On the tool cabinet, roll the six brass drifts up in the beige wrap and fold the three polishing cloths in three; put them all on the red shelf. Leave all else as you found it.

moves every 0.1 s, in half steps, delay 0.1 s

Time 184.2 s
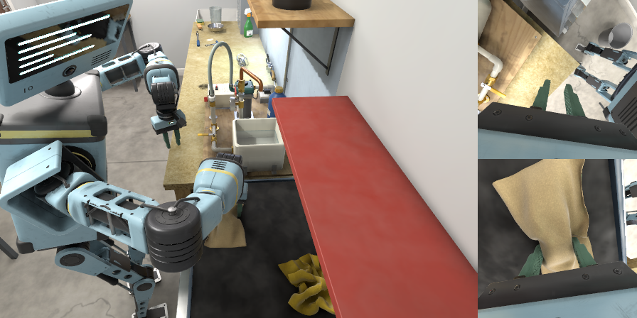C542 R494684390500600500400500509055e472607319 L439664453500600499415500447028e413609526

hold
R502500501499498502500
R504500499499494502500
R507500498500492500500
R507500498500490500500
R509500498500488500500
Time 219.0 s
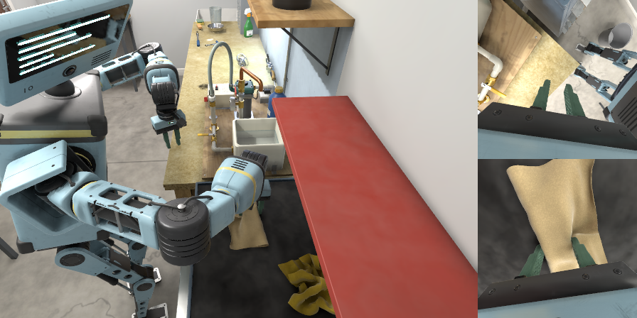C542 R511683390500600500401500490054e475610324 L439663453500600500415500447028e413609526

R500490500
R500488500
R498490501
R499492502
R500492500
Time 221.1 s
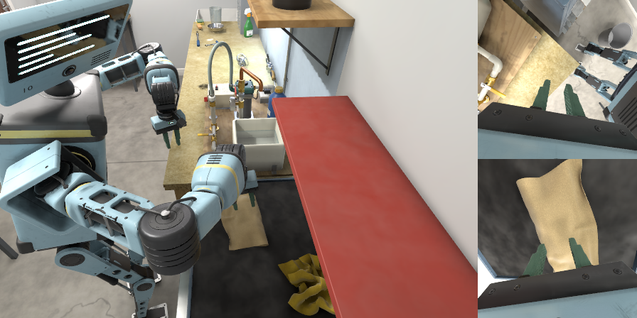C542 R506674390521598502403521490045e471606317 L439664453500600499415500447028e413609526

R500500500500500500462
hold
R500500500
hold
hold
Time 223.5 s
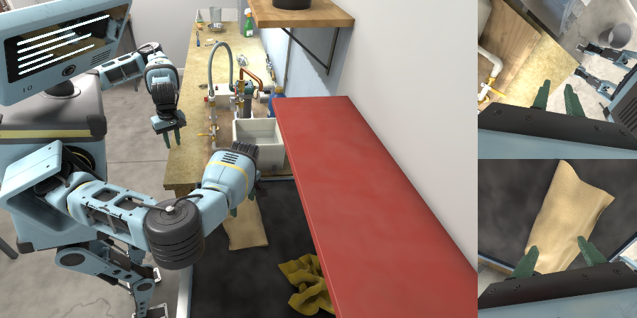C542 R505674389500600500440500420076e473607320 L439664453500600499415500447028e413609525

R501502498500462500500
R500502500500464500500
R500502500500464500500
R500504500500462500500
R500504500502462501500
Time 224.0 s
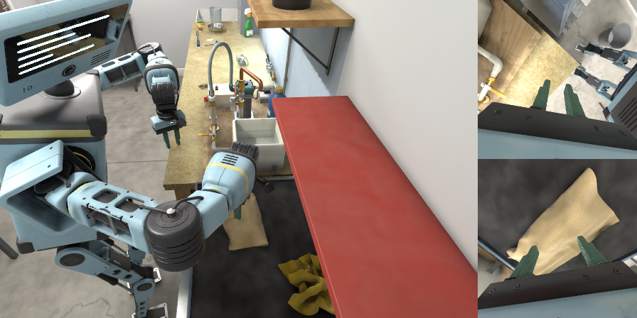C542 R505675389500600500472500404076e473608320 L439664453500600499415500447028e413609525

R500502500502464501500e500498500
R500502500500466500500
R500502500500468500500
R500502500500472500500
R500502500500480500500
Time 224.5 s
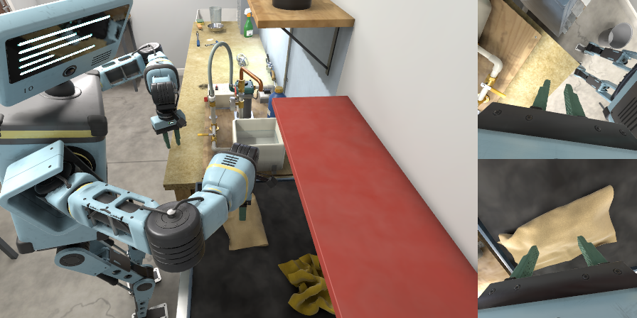C542 R505676389500600500505500400076e473608320 L439663453500600499415500447028e413609526

R500502500500486500500
R500500500500492500500
hold
hold
hold
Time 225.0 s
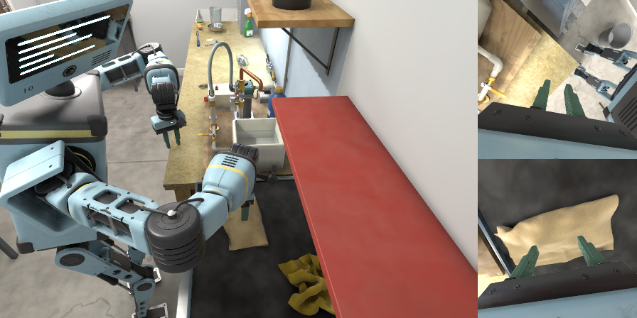C542 R504676389500600500514500401076e473608320 L439664453500600499415500447028e413609526

R500502500
R500504500
R500508500
R500508500
R500506500
R500506500
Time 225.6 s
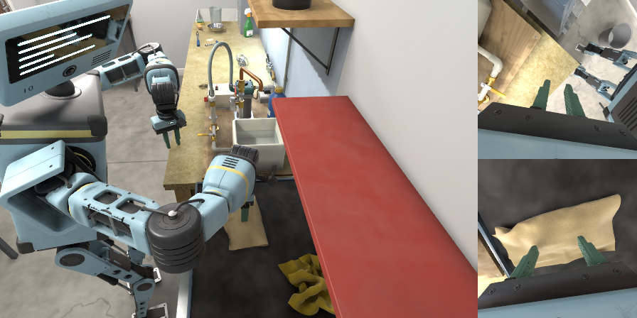C542 R505677389500600500514500401076e473609320 L439664453500600499415500447028e413609526

R500508500
R500508500
R500506500
R500506500
R500508500
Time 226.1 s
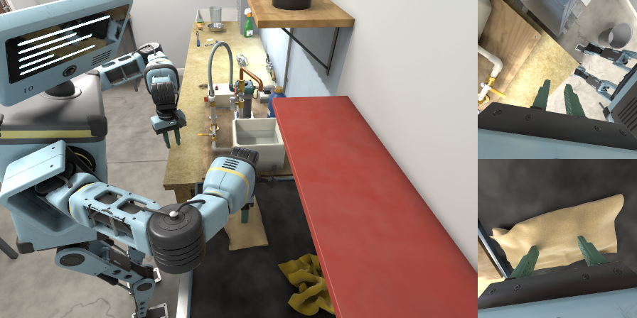C542 R505679389500600500514500401076e473610320 L439664453500600499415500447028e413609526

R500508500
R500506500
R500506500
R500506500
R500506500
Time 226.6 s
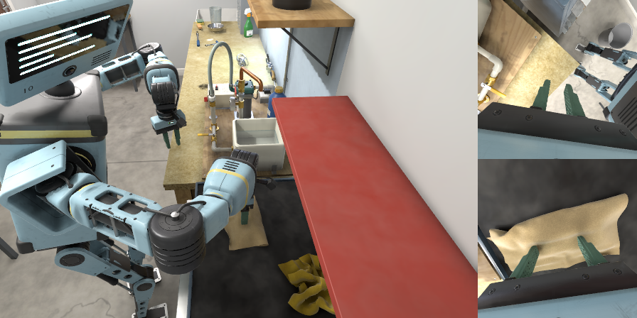C542 R505681389500600500514500401076e473611320 L439664453500600499415500447028e413609526

R500508500
R500508500
R500500500
hold
hold
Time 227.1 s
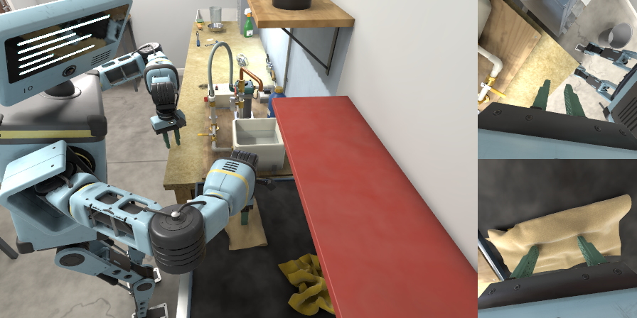C542 R505682389500600500514500401076e473611320 L439664453500600499415500447028e413609526

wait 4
R500502500
R500504500
R500506500
hold
R502506499
R508506500
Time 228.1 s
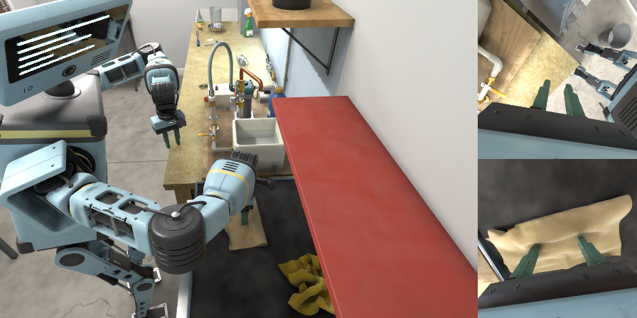C542 R505682389501600500514500401076e473611320 L439664453500600499415500447028e413609526

R512506501
R512506501
R512506501
R514506502
R514504502
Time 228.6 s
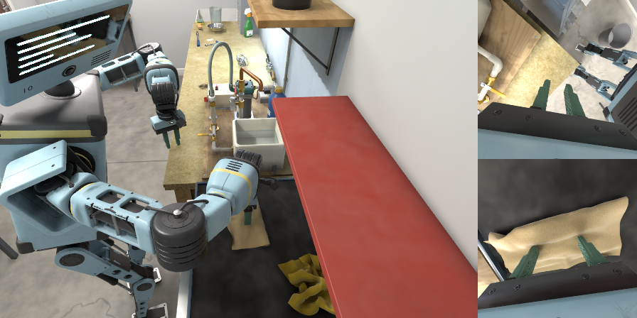C542 R508682390500600500514500401076e474611322 L439664453500600499415500447028e413609526

R512504501
R512506501500500500500
R512504503
R512504503
R514504502
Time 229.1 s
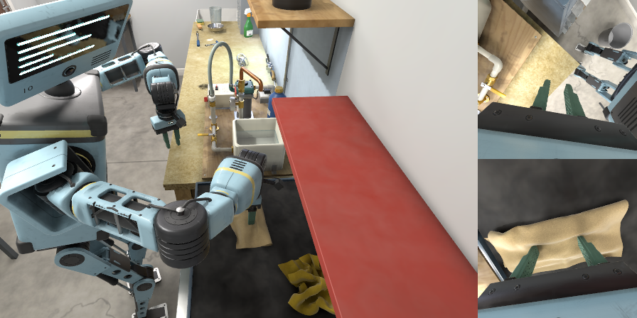C542 R511682390500600499514499401076e475611323 L439664453500600499415500447028e413609526

R514504502
R514506502
R514506502
R512506501
R510506501
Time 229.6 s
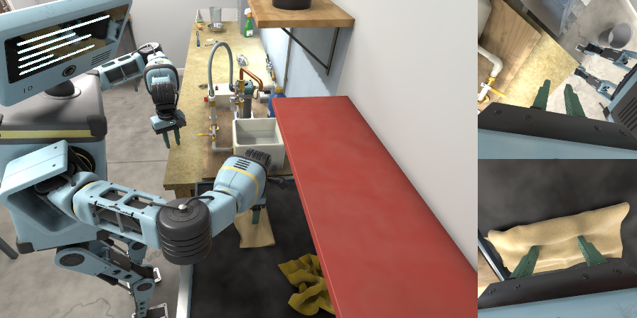C542 R514682390500600500514500401076e476612325 L439663453500600499415500447028e413609526

hold
hold
R499490496500504500490
R499478489502508501490
R498472477502512501490
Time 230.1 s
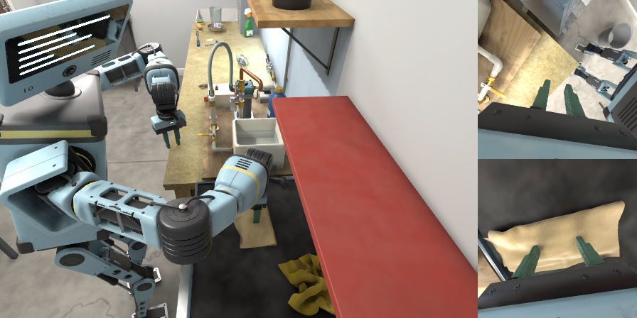C542 R514680389500600500511500401066e475611324 L439664453500600499415500447028e413609526

R494472467500516500466
R495480465500524500500
R497490466500532500500
R497496464500534500500
R496496462500534500500
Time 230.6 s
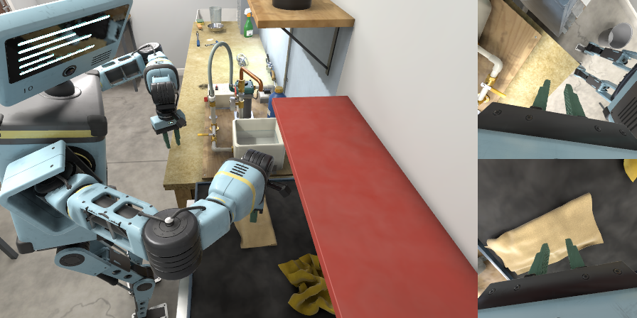C542 R513675380500600501487501401032e471610316 L439664453500600499415500447028e413609526

R495496457500534500500
R495498455500534500500
R495498455498536499500
R497498456498534501500
R498498462499530502500e483498479
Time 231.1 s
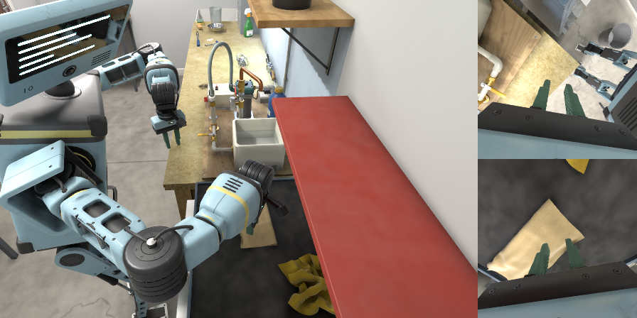C542 R512674368500600500455500410032e465612307 L439663453500600499415500447028e413609526

R498500468500526500500
R496500476500520500500
R496500482500514500500
hold
R501500498
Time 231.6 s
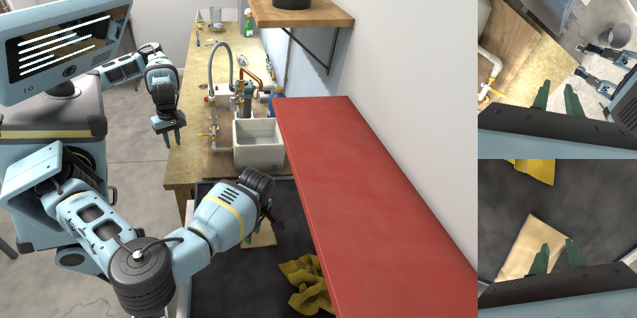C542 R511674362500600501441500419032e461612303 L439663453500600499415500447028e413609526

hold
hold
R500502500500508500504
R499502502500516500500
R499504504500524500500
R499504504498528499500
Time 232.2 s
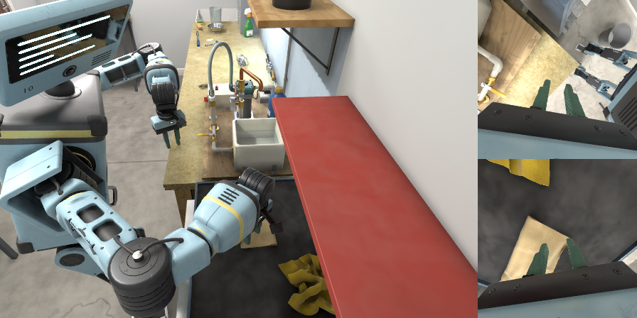C542 R511675363500600501433500426036e462612303 L439664453500600500415500447028e413609526

R499504504498532499500
R498504506500534500500
R500504506500534500500
R501504504500534500500
R499506504500534500500
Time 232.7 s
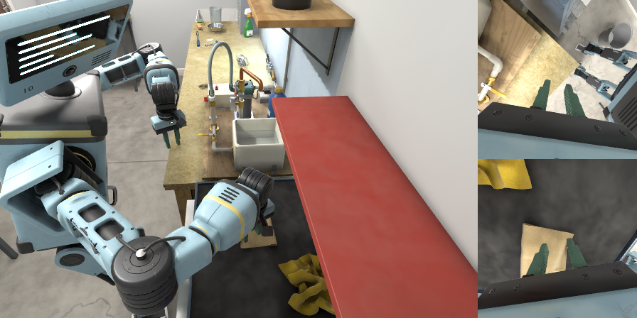C542 R511676364500600500413500451036e462612304 L439664453500600499415500447028e413609526

R499506504500534500500e501494502
R499504504498532499500
R499502504498532499500
R497504503500530500500
R499504504500524500500
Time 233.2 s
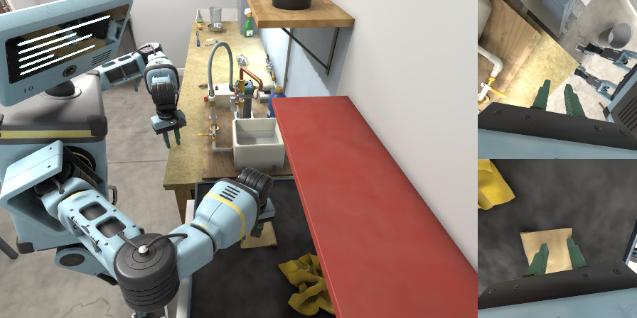C542 R511677365500600500402500479036e463612305 L439664453500600499415500447028e413609526

R499504502500518500500
R501502502500514500500
hold
hold
hold
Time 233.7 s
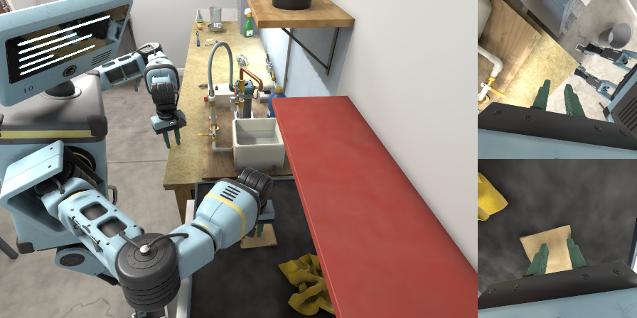C542 R511677366500600500401500490036e463612305 L439664453500600499415500447028e413609526

R499500502
R501500504 B500500498
R502500507 B500500497
R503500511500498500500 B500500495
R504500516500496500500 B500500493
R506500518500496500500 B500500491
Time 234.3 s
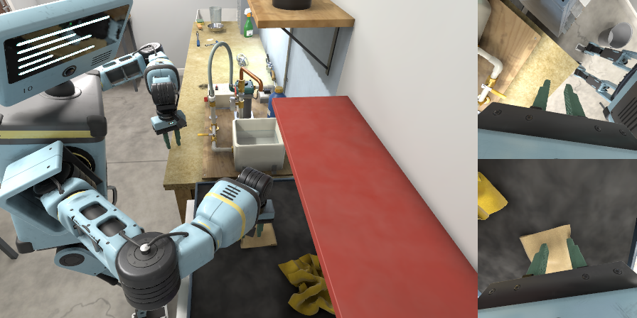C542 R511677366500600500401500490036e463612306 L440664452500600500414500449028e415609525

R505502520500496500500 B500500490
R506502522500496500500 B500500488
R510500525500494500500 B500500487
R511498530500494500500 B500500485
R510500534500494500500 B500500484
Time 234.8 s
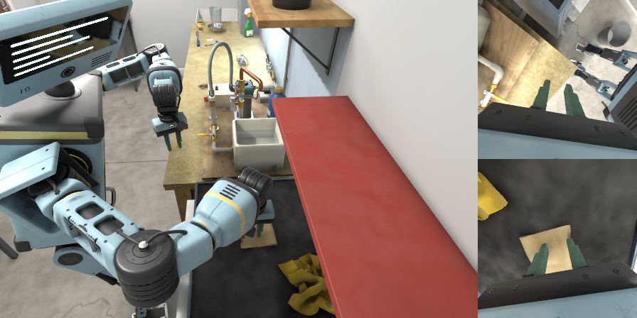C542 R511677366500600500401500490036e462611307 L442664448500600500412500453028e420609522

R511500536501492498500 B500500483
R511500536501492498500 B500500482
R513500539500492500500e520488532 B500500480
R514500541500492500500 B500500479
R515500545500492500500 B500500478
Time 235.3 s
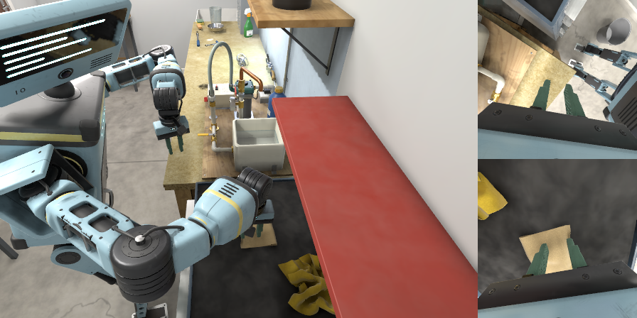C542 R511677366500600500401500489036e461609308 L444664443500600500409500459028e428609518

R513502545500492500500 B500500478
R515500545500490500500 B500500477
R514500547500490500500 B500500477
R514500547500490500500 B500500476
R514500549502490501500 B500500476
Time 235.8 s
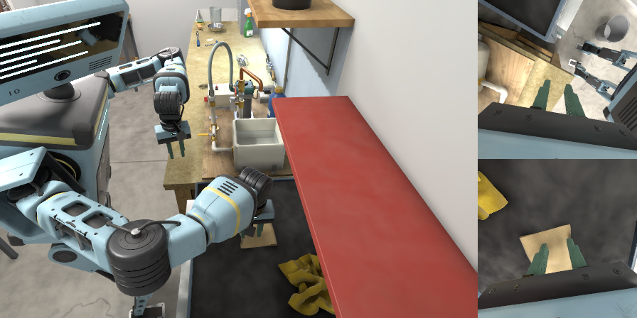C542 R511677366500600499401500489036e458609311 L446664436500600500406500467028e437609513

R516500550502490501500 B500500476
R516500548500490500500 B500500476
R514500547500492500500 B500500476
R514500547501492498500 B500500476
R514500547501490498500 B500500476
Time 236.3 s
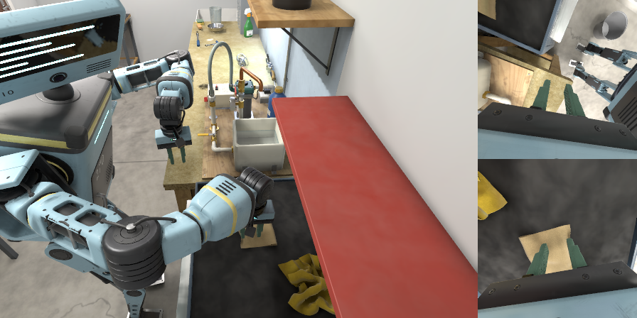C542 R511677366500600500401500490036e455610313 L448664429500600500403500476028e446609506

R514500547500490500500 B500500477
R515502545500492500500 B500500478
R513502543500492500500 B500500478
R512500540500492500500e517496538 B500500479
R512498540500492500500 B500500480
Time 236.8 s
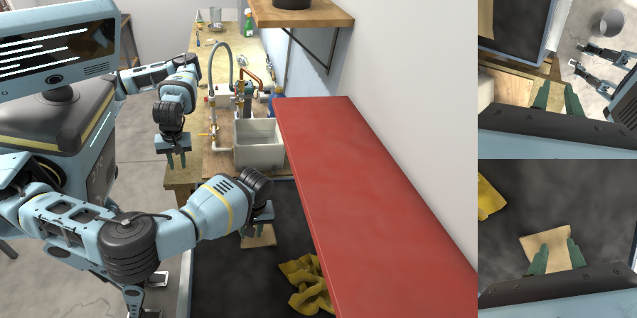C542 R510678366500600500401500490036e452610317 L449664422500600500401500484028e453609499

R513500539500492500500 B500500481
R511500536500492500500 B500500482
R510500532500494500500 B500500484
R511500530501494498500 B500500486
R509500527501494498500 B500500487
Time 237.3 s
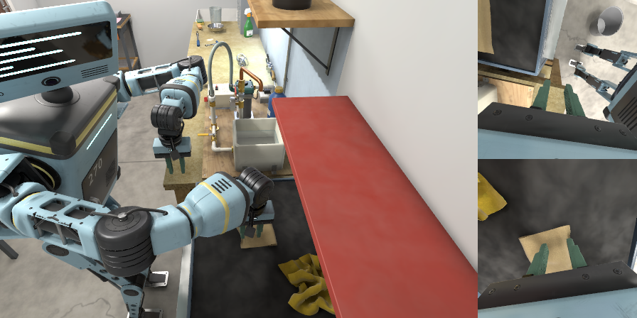C542 R511677366500600500401500490036e450611320 L449664416500600500400500491028e459609493

R508500523500496500500 B500500488
R507500520500496500500 B500500489
R506500518500496500500 B500500491
R504500516 B500500493
R502500509500498500500 B500500495
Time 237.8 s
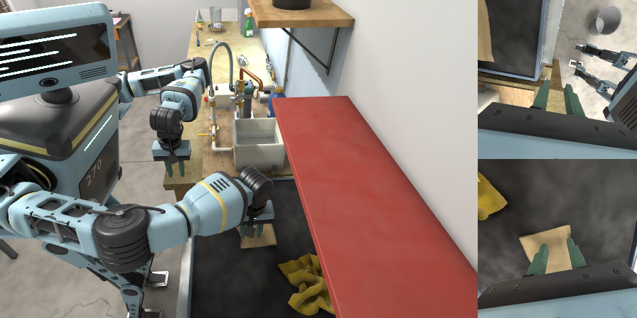C542 R511677366500600500401500490036e448612322 L449664413500600500400500495028e462609489

R500500506 B500500496
R501500504
hold
hold
hold
L518502501500500500506
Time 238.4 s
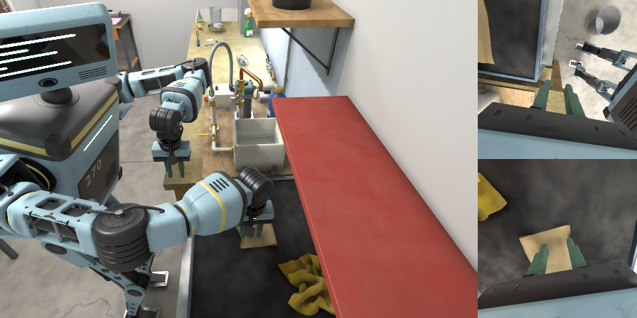C542 R511677366500600500401500490036e448612322 L449664413500600500400500495028e462609489

L541504503
L557506505500498500500
L567506505
L575508505500498500500
L579508505
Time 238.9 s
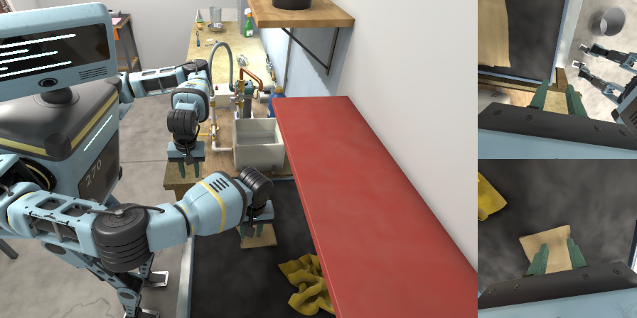C542 R510677366500600500401500490036e448612322 L465665414499600500400499494034e462612491

L581508505501496498500e501502496
L581508505e503500490
L579512505501498498500e504506486
L578518504500498500500e504512485
L578524504
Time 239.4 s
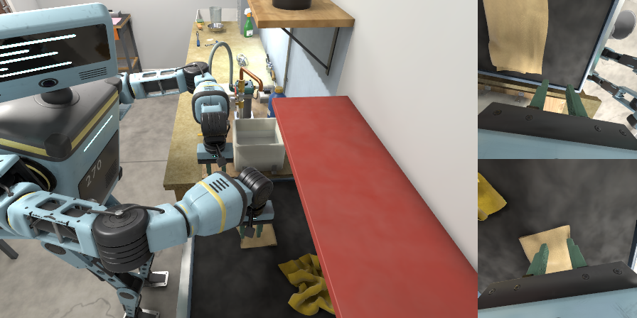C542 R510677365500600500401500490036e448612322 L487668415499600500400499492034e463614488

L573530505
L563530504
L553528504
L539522502
L527516501
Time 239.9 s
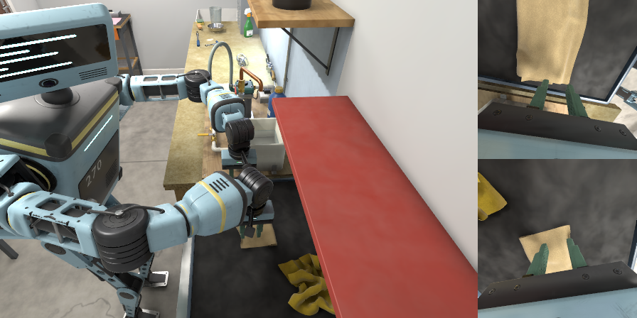C542 R510677365500600500401500490036e448612322 L503675416499600500400499492034e464619482

L515508500
hold
L500500500
hold
L500500500500500500497
R500504500 L500504500
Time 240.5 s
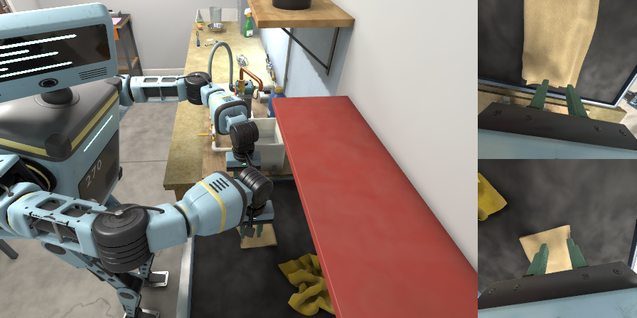C542 R510677365500600500401500490036e448612322 L505677416500600500400500492033e464619482

R500510500 L500510500
R502514501 L502518499
R502516501 L502522499
R502518501 L502524501501500498500
R502518501 L502522501
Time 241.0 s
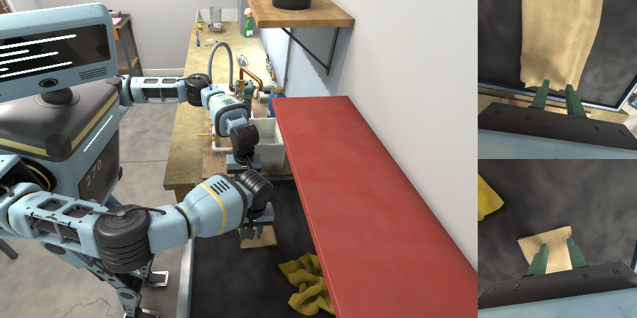C542 R511681366500600500401500490036e448614322 L505681416500600500400500492031e464622481

R502514501 L502516501
R500508500502500501500 L502510501
R500504500
hold
hold
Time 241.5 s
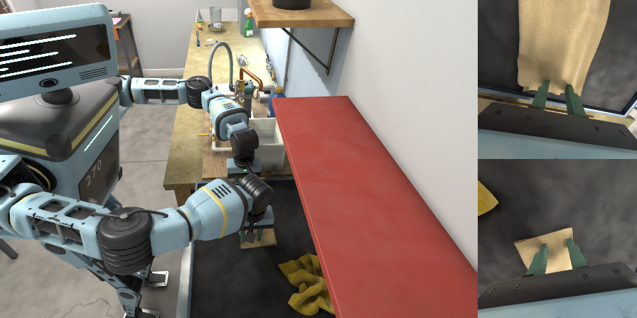C542 R511683366500600500401500490036e448615322 L506684416500600500400500492031e464623481

hold
L500502500
R500504500 L500504500
R500506500 L500508500
R500508500 L500508500
R500508500 L500508500
L500508500
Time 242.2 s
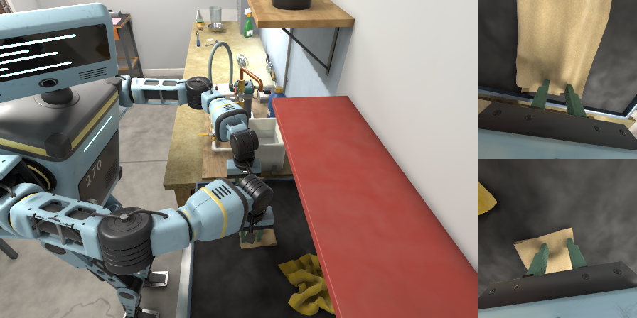C542 R511684366500600500401500490036e448616322 L505685416500600500400500492031e464624481

L500510500
hold
R500508500
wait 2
R502508499499498502490 L502508499499498502490
R508508500499498502490 L506508500
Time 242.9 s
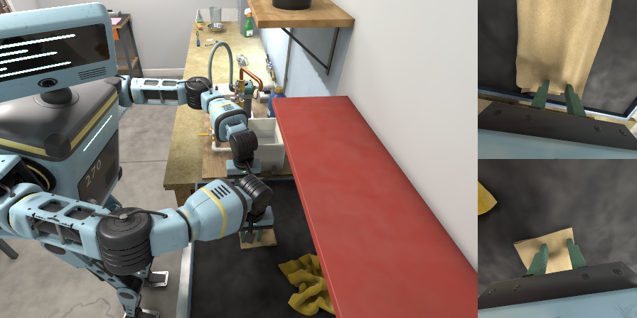C542 R511684366501600500401501489033e448616322 L506685416501600500400501491024e464624481

R508506500499500502490 L506508500
L504506501
R502506501499500502497 L504506501
hold
hold
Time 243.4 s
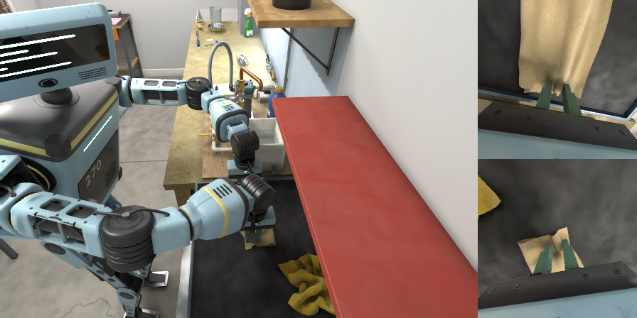C542 R512684366500600500401500490020e449616324 L506685416501600500400501491021e464624480

hold
R502506499502500501490 L504506501499500502490
R508508500 L508508502
R508508500 L508508502
hold
L504508501
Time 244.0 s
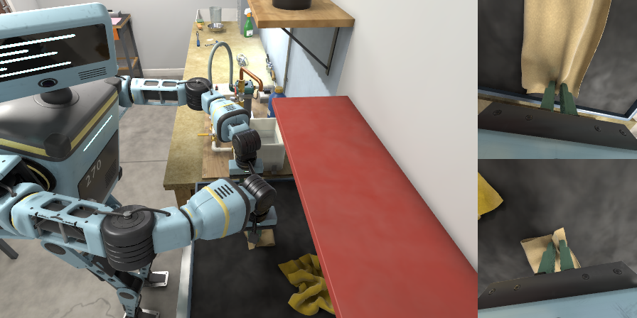C542 R513684366500600501401501490010e449617324 L507685416500600500400500491012e464624480

hold
R502508501499500502504
hold
R502508499500500500497
hold
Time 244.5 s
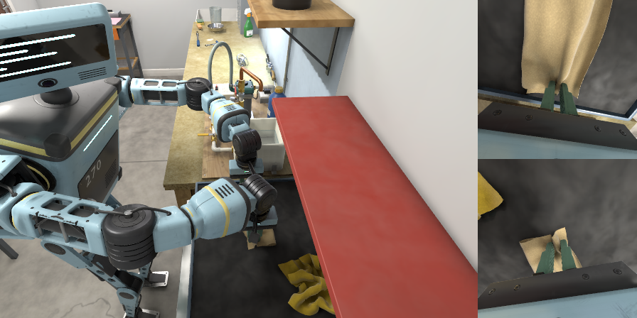C542 R513684366500600500401500490014e449617325 L507685416500600500400500491012e464624479

hold
hold
hold
R502508499499500502494 L504508501500500500494
R508508500499500502494 L508508502500500500494
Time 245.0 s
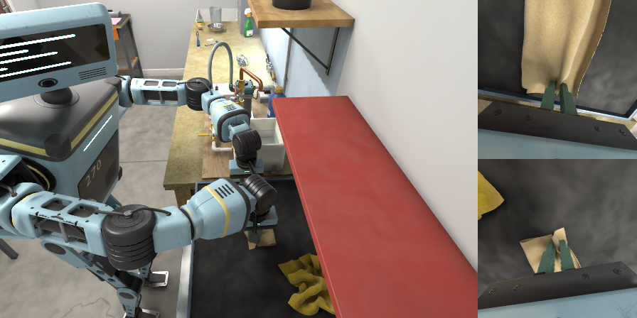C542 R514684366500600501401500490005e449617325 L508685416500600500400500491007e464624479

R508508500 L510508503
R506510500
hold
R502510499500500500490
hold
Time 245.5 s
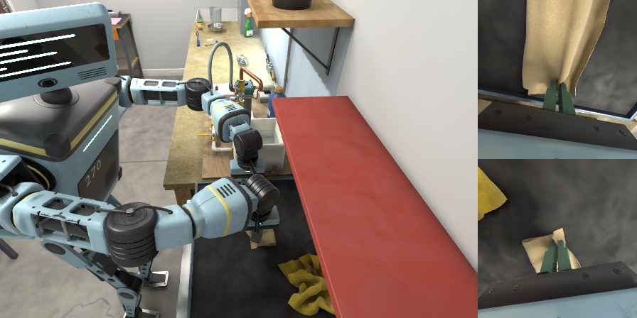C542 R515684366500600501401500490004e450617326 L508685416500600500400500491007e464625479

hold
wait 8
R502506499 L504506501
R504502499 L506502502
R504496499 L508496502
R506490500 L508490502
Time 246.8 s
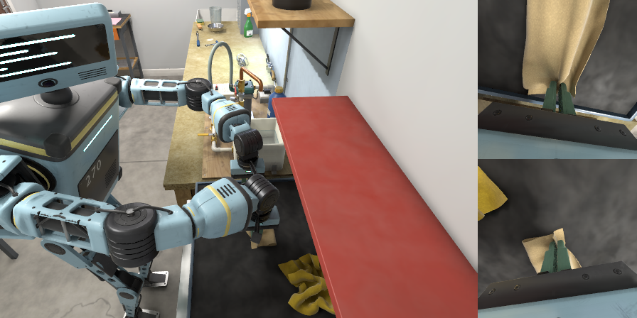C542 R515684366500600501401500489003e450617326 L509685416500600500400500491007e464624479

R506486500 L506484502
R506486502 L504484499
R504486501 L506486500
R504486501 L506486500
R506484500 L506486502
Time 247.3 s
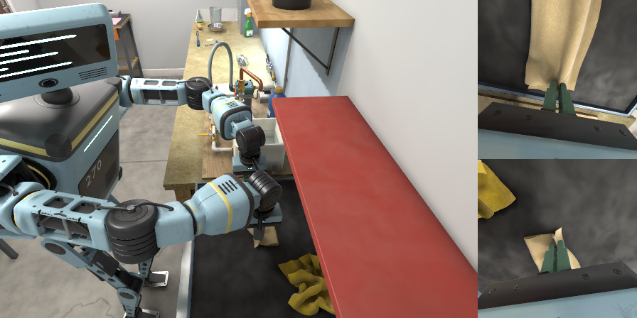C542 R517680366500600500401500490003e450615328 L511681417500600500400500491007e464622478

R506486502 L504486501
R504488501 L504488501
R504490501 L504490499
R502492499 L504494499
R502496501 L502496501
